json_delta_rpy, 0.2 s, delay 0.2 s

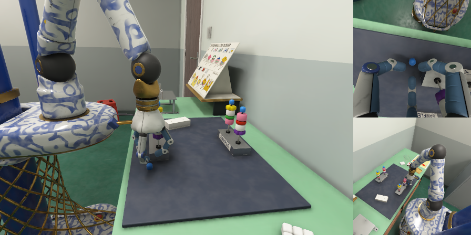R 356 -219 50, 0 0 -100, 35 94 0, 30, tips 0 -22 133, 20 11 133, -20 11 133. Base. Camera 361 -712 353, 14 93 -35, 99 -14 2

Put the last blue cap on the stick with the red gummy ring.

{"arm": {"position": {"x": 0.1, "y": 0.2, "z": -12.5}, "grip": 0.20}}
